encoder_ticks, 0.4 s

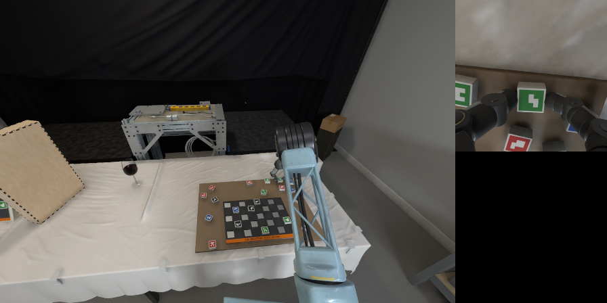R joints -6 56 -21 75 22 53 57, 870 -87 778, 0 0 -100, 22 -97 0, 30, tips 0 -28 176, 30 123 158, 0 26 178, -30 121 160. Torso joints 415. Base. Head 5 35. Camera 28 210 1583, 81 6 -58, 8 -100 0
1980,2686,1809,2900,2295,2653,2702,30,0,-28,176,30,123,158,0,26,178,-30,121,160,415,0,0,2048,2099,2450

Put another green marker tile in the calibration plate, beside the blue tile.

1976,2667,1807,2905,2289,2666,2699,13,0,-11,170,30,110,168,0,-1,168,-30,110,169,415,0,0,2048,2099,2450
